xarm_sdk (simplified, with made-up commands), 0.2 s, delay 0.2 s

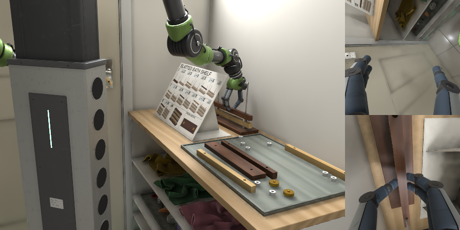R 575 -428 85, -11 12 -99, -66 74 16, 13, tips 0 -16 145, 12 14 147, -12 14 146. L 237 193 66, 75 -13 -64, -63 11 -77, 126, tips 0 75 145, 12 -74 147, -12 -74 147. Base. Camera -929 -583 475, 92 27 -28, 29 -96 2
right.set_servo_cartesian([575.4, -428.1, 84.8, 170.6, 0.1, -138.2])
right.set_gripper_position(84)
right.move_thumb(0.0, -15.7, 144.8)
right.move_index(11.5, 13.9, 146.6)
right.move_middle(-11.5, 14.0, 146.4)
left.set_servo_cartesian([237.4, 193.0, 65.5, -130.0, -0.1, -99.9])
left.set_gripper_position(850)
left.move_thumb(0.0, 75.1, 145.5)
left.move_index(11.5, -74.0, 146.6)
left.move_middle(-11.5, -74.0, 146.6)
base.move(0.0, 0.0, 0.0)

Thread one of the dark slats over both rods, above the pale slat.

right.set_servo_cartesian([575.6, -428.0, 84.4, 170.7, 0.1, -138.2])
right.set_gripper_position(142)
right.move_thumb(0.0, -20.8, 145.2)
right.move_index(11.5, 18.7, 147.0)
right.move_middle(-11.5, 18.9, 146.8)
left.set_servo_cartesian([237.3, 193.2, 65.5, -129.9, -0.1, -99.9])
left.move_thumb(0.0, 75.2, 145.4)
left.move_index(11.5, -74.1, 146.5)
left.move_middle(-11.5, -74.1, 146.5)
